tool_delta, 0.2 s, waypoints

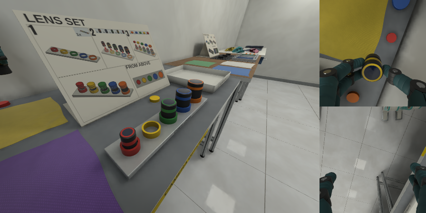R 382 -45 98, 0 100 0, -94 0 34, 126, tips 0 -75 146, 12 74 147, -12 74 147. L -501 53 352, 0 100 1, -88 0 47, 28, tips 0 24 145, 12 -22 146, -12 -21 147. Base. Head 20 32. Camera 210, 0 53 85, 100 0 0

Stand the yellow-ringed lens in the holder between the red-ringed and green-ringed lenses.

R500500500 L513482484500500518485t500490497i500508498m500508498 E499500
